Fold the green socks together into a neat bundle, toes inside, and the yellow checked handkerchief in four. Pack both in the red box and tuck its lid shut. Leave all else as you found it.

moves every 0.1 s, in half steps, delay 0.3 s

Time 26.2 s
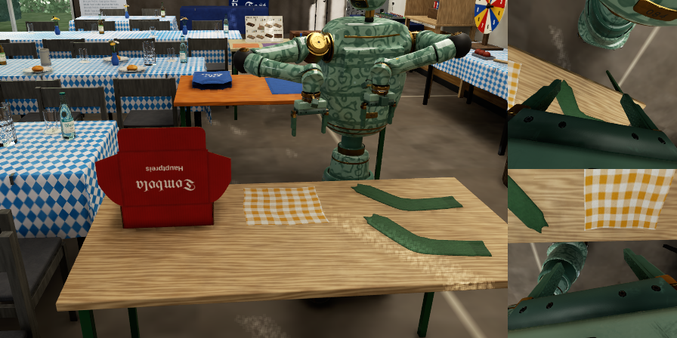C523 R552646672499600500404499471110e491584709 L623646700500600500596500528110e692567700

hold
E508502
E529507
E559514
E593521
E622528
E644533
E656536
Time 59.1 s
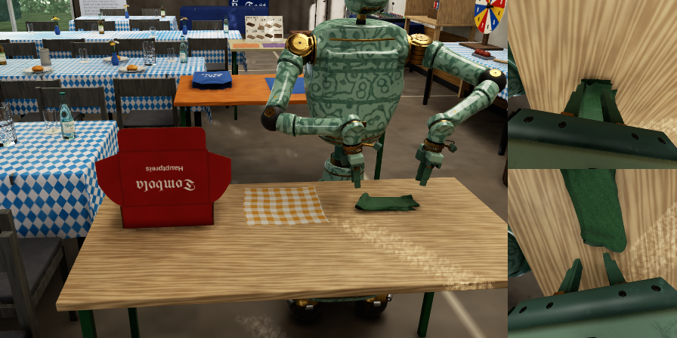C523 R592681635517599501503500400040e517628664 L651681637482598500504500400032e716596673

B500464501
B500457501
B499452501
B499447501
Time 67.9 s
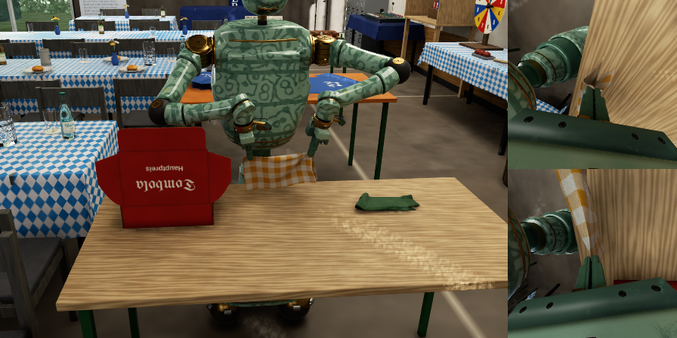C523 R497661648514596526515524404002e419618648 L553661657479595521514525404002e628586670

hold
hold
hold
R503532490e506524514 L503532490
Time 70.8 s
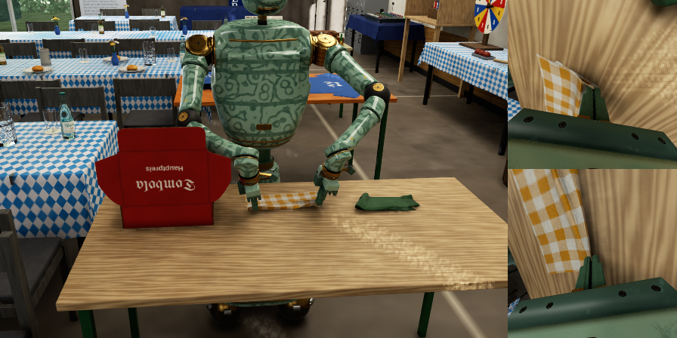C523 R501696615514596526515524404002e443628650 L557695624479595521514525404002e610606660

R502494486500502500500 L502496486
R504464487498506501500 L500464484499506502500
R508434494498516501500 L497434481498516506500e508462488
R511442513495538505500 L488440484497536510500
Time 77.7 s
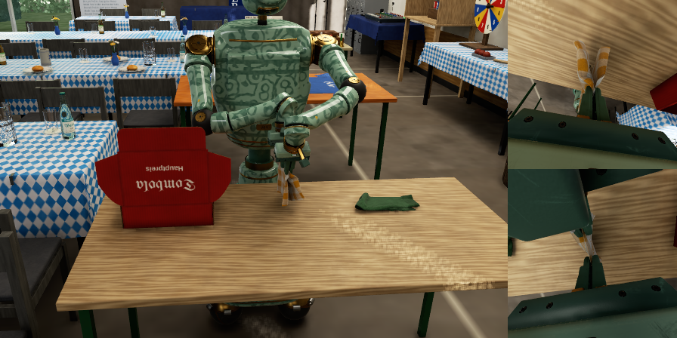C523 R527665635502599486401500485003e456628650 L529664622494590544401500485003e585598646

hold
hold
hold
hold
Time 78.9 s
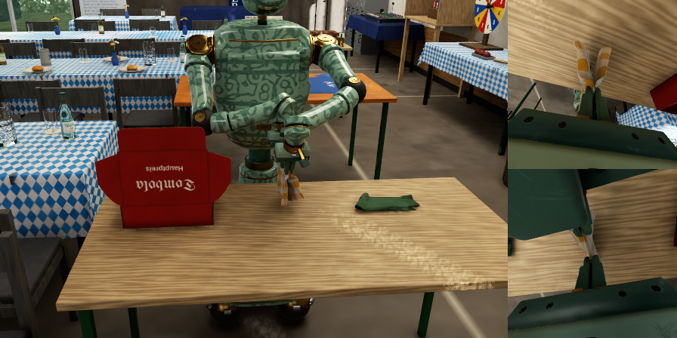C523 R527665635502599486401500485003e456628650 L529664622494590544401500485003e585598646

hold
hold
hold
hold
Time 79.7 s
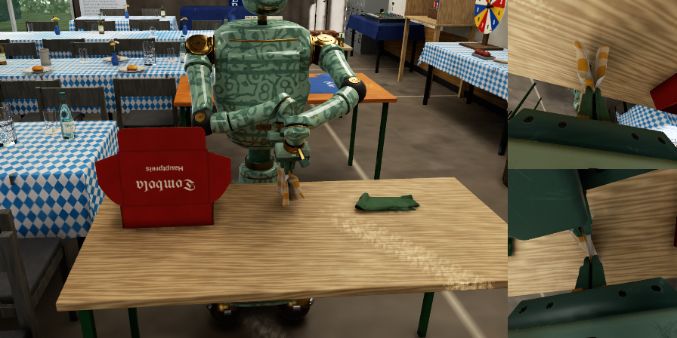C523 R527665635502599486401500485003e456628650 L529664622494590544401500485003e585598646

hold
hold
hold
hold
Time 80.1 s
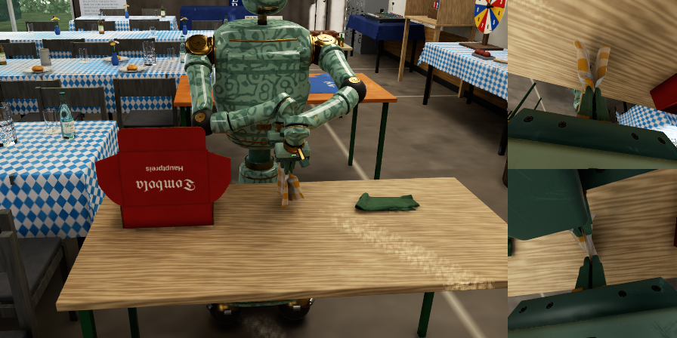C523 R527665635502599486401500485003e456628650 L529664622494590544401500485003e585598646

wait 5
L502500501500500500532
hold
hold
hold
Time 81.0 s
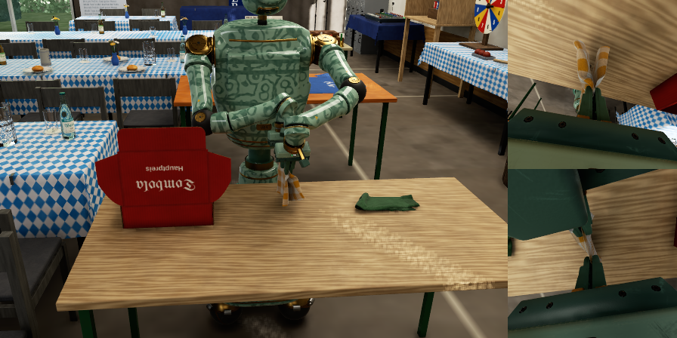C523 R527665635502599486401500485003e456628650 L529664622494590544401500485008e585598646

L499490498
L502466486
L514450479496490499500
L544458485489464495500
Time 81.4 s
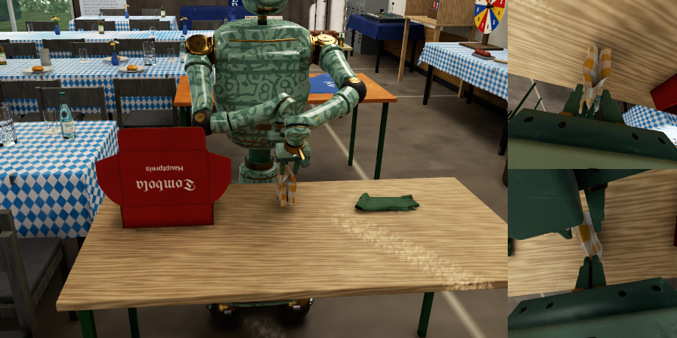C523 R527665635502599486401500485003e456628650 L529664622494590544401500485035e585598646

L571478499482438489500
L590496511479424486500
L595508516479420486500
L593514516483418487500e605482564
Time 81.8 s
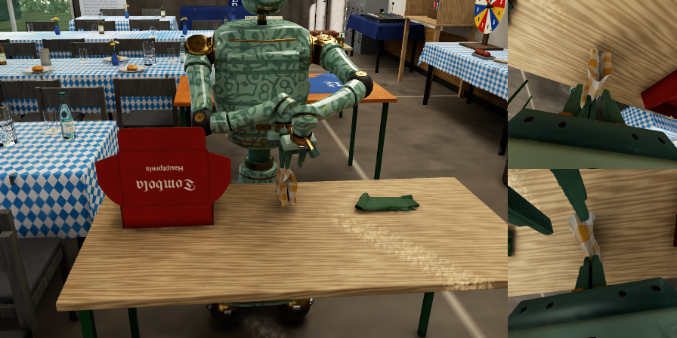C523 R527665635502599486401500485003e456628650 L540656619487594532410503456035e597592648

L592518513489416487500
L589522510497414487500
R502494499501500498500 L587528510503414488500
R509476490502502492500 L587530508505414491500
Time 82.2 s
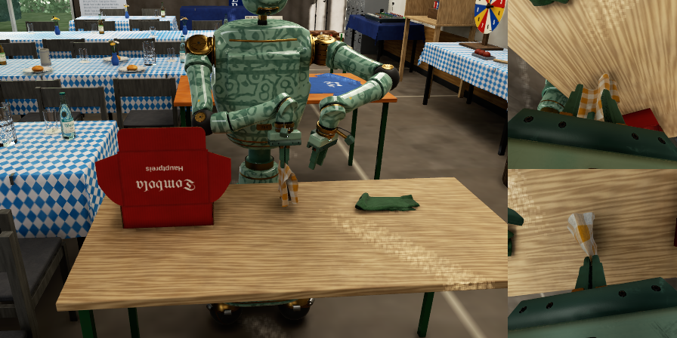C523 R527665636502599486401500485003e456628650 L557659621483598513445502416035e620588661

R513460483503502488500 L589530508505414491500
R516454480502502486500 L589530508505414491500
R518454480502502486500 L587530508505416491500
R517454482502502486500 L588530506505414489500
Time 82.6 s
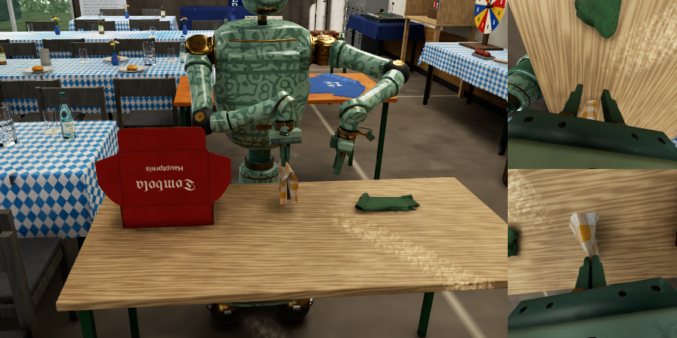C523 R529660633507599488401506486003e456626648 L578666623485599504513506401035e630588673

R518452480504502487500e505488491 L589530508507414490500
R516454480504500487500 L589530508505414491500
R515460483502500486500 L589528508505414491500
R508476492 L589528510505414491500e511494520
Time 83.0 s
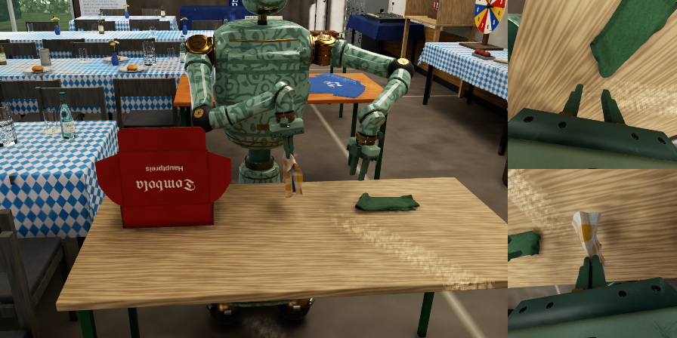C523 R532652629516598489402515488003e457623646 L594671624489599500562507422035e635588681

L589530510505414491500
L589528508505414491500
R500500500 L578526509505426491500
L546514507502456494500
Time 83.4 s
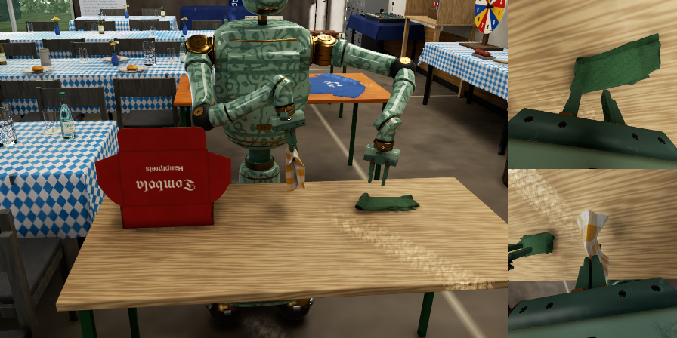C523 R534646627522597490403521488003e458622645 L613678626496600499596504474035e638587686

hold
hold
hold
hold
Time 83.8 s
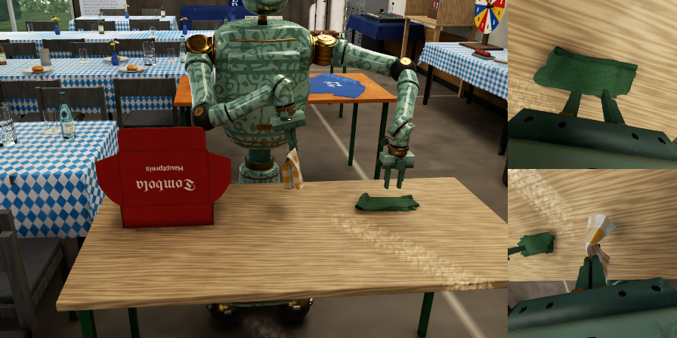C523 R534646627522597490403521488003e458622645 L623681627500600500600500509035e639588688

hold
hold
hold
hold
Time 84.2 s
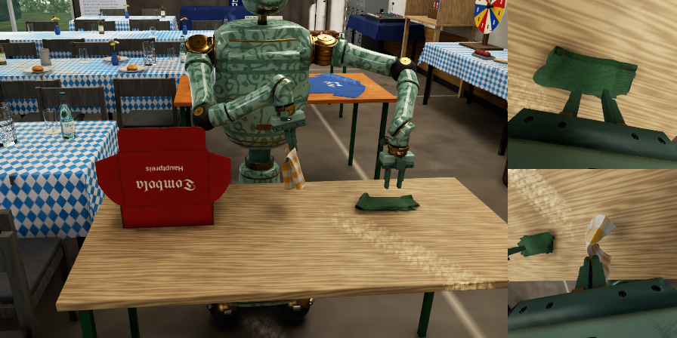C523 R534646627522597490403521488003e458622645 L623681627500600500600500509035e639588688

hold
hold
hold
hold
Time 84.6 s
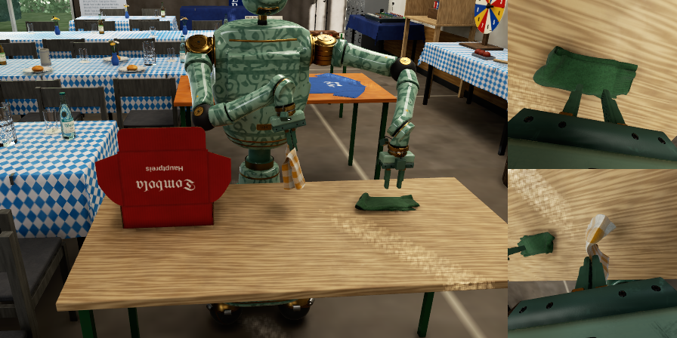C523 R534646627522597490403521488003e458622645 L623681627500600500600500509035e639588688

hold
hold
hold
hold
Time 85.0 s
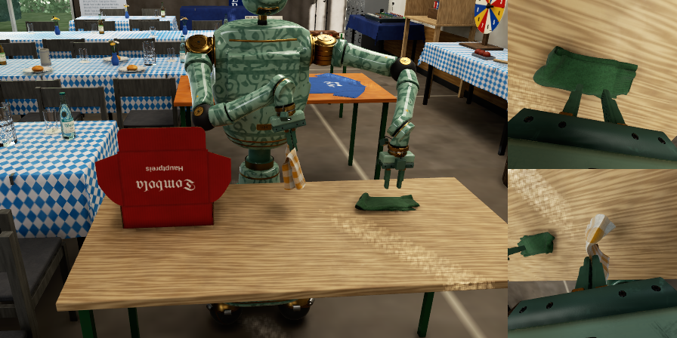C523 R534646627522597490403521488003e458622645 L623681627500600500600500509035e639588688

hold
R499498502499480502500 L475492499487516511465
R499496502497460503500 L451482499471530521500
R501494502495452505500e506500502 L437476501466538526500
R501494502493452504500 L437476501464538525500
R501496502495450505500 L436476499463538527500
R500496500495450505500 L435476501465538528500
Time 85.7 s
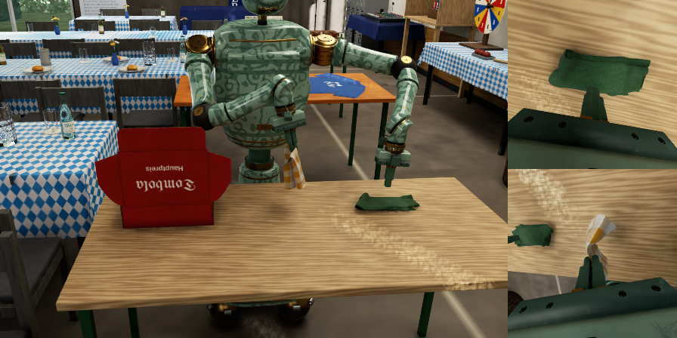C523 R534646627522597493408518466003e458621645 L615678627487598486599512490000e642588695

R500494500495450505500e508498500 L435474503465538528500
R498494499495450505500 L434474505465540528500
R499496502495450505500 L436472505463538527500
R500496500495450505500 L436472505463538527500
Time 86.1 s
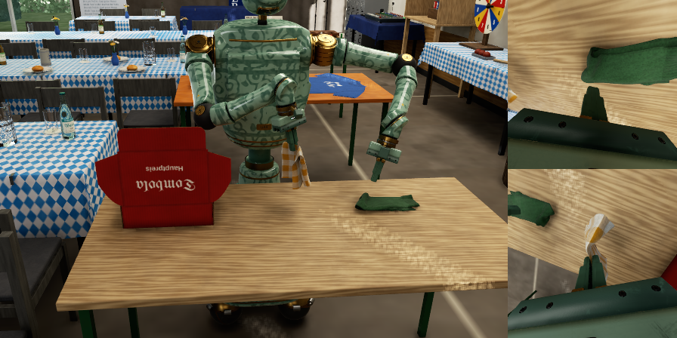C523 R534645627520598496425513435003e460621645 L602674627463588470588524460000e644588703

R499494502495450505500e512498501 L438472508464538525500
R499494502495452505500e505490495 L438472508466540526500
R499496502495452505500 L438470508463540527500
R498496499495450505500 L438470508463538527500
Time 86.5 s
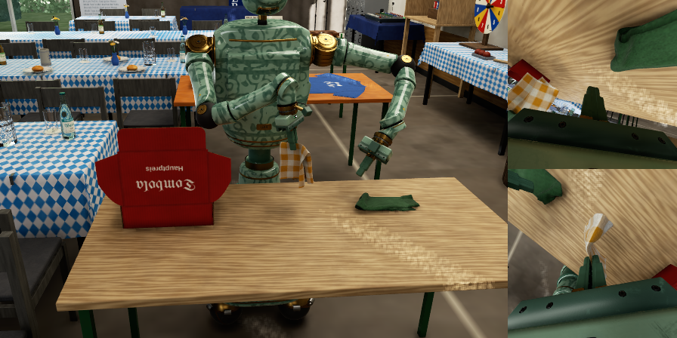C523 R534644627518598500453508412003e462620644 L589668628438570463569525432000e644590706

R498494499495450505500e503484488 L439470510463538527500e486550498
R498494499495450505500e499476483 L437468511463540527500e479566500
R498496499495450505500 L438470514465540528500e470580502
R500496500495454503500 L444472514468536526500e466578501
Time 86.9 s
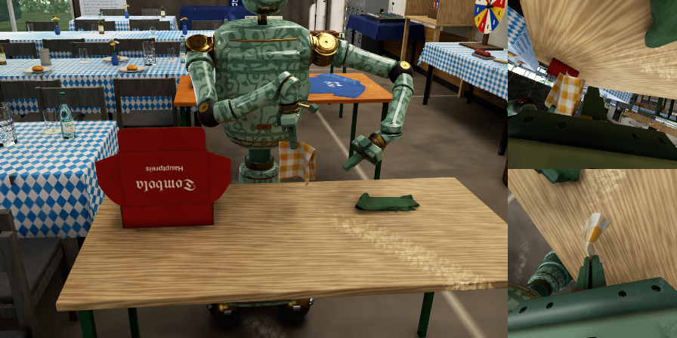C523 R534643627514599501487503401003e463617643 L576662630417547469542516411000e642598706

R500496500498472501500 L466482509479522517500e475552499
R500498500498490501500
L498498501
R499500502500500500500
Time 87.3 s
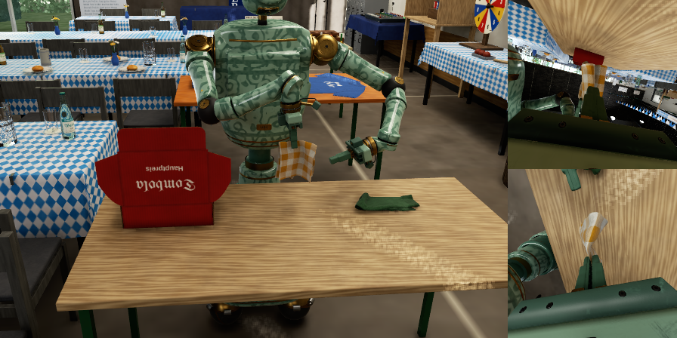C523 R534643627511599502517500401003e464615641 L565657633405526482519500402000e636612706

hold
hold
hold
hold
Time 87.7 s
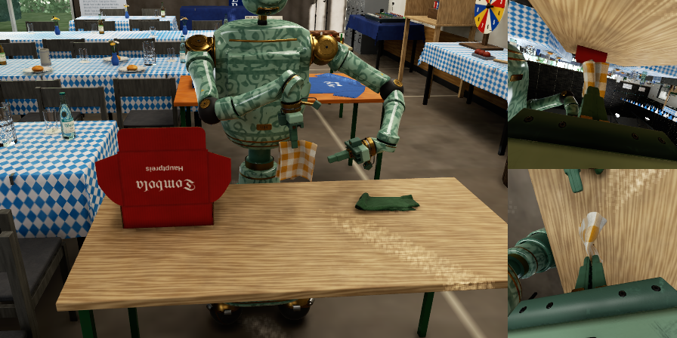C523 R534643627510599502518500402003e464615641 L565657633405526483518500402000e636612706

hold
hold
hold
hold
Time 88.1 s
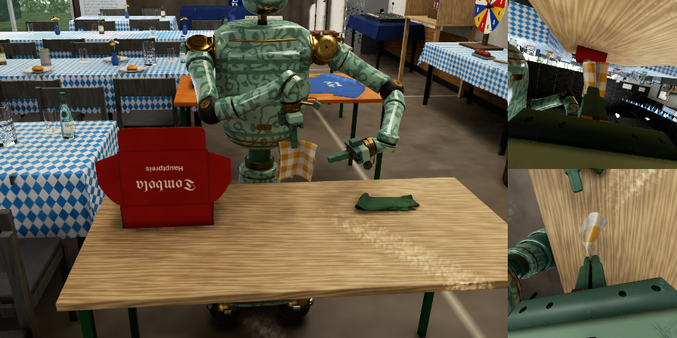C523 R534643627510599502518500402003e464615641 L565657633405526483518500402000e636612706

hold
hold
hold
hold
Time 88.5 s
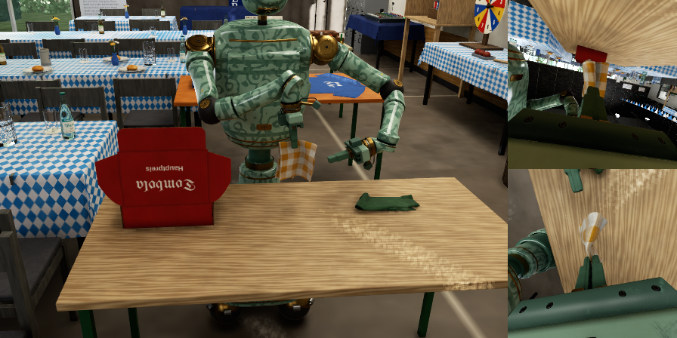C523 R534643627510599502518500402003e464615641 L565657633405526483518500402000e636612706

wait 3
L497502497
L483512487e484526491
L470524475e467548485
L461532468e458556480
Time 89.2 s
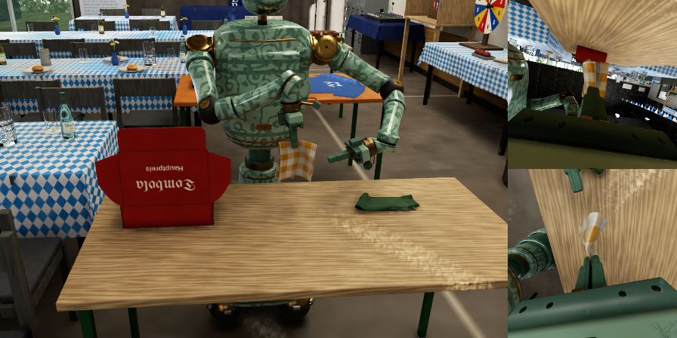C523 R534643627510599502518500402003e464615641 L565657633405526482518500402000e636612706

L461528468e458550478
L462520479e465540484
L462510487
L464504494
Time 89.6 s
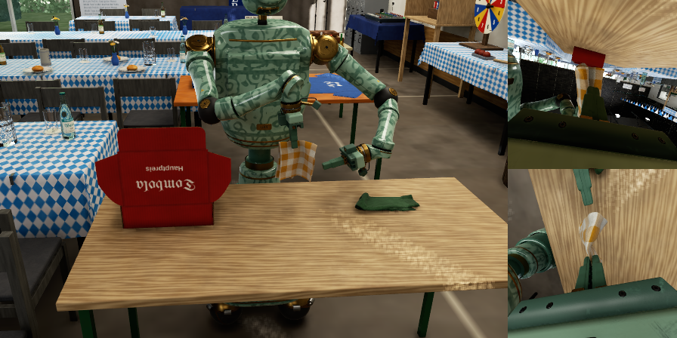C523 R534643627510599502518500402003e464615641 L558663627405526483518500402000e628623702

L465500499
L469498508
L472498517
L476496527
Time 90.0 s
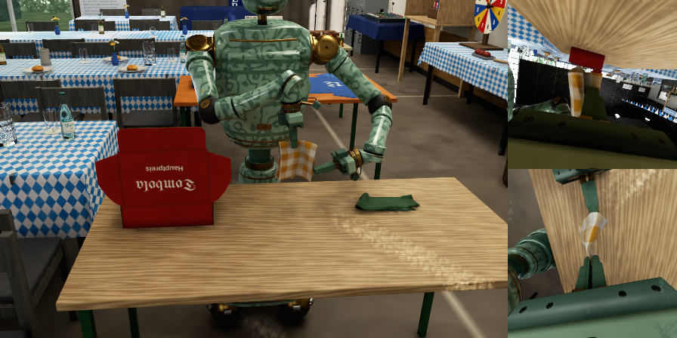C523 R534643627510599502518500402003e464615641 L550664625405526483518500402000e624627700

L477496531
L476496533
L474494532
L472492534
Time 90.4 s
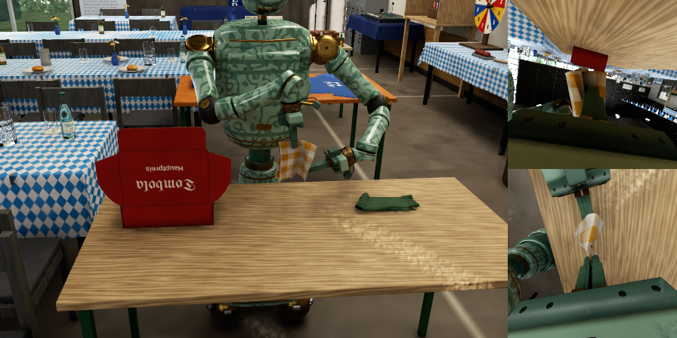C523 R534643627510599502518500402003e464615641 L545664629405526482518500402000e625627703

L472492534
L472490534
L472488532
L472486532
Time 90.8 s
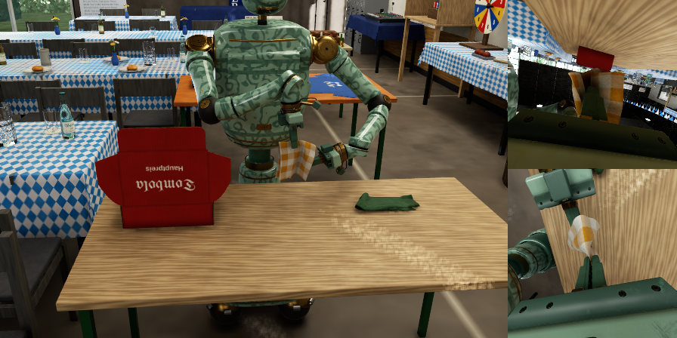C523 R534643627510599502518500402003e464615641 L540662636405526482518500402000e626627707

L475484528
L484490519
L494496507
hold
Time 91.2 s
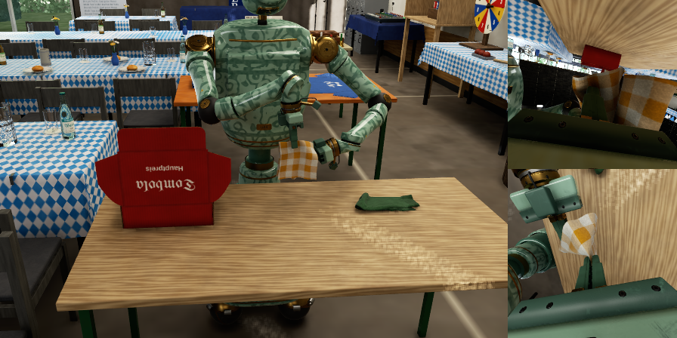C523 R534643627510599502518500402003e464615641 L534659643405526482519500402000e627626709

hold
hold
hold
hold
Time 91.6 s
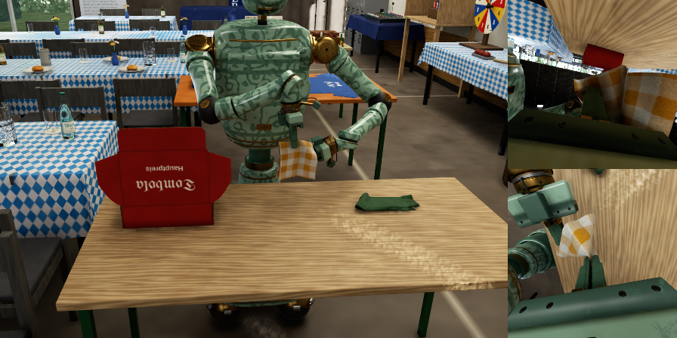C523 R534643627510599502518500402003e464615641 L533659643405526482518500402000e627626710

hold
hold
hold
hold
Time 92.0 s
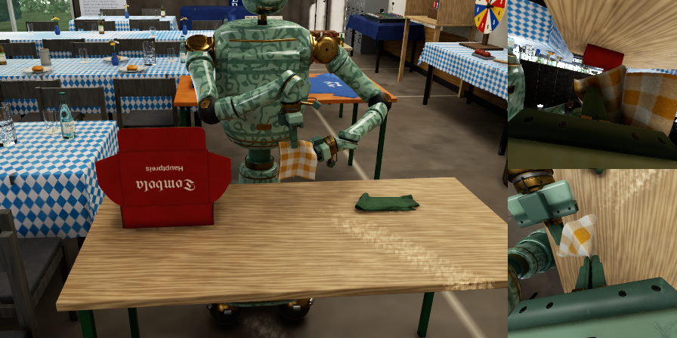C523 R534643627510599502518500402003e464615641 L533659643405526482518500402000e627626710

L493486510
L488472520
L485464523e519476497
L486462521e518476495
L487460515e514478494
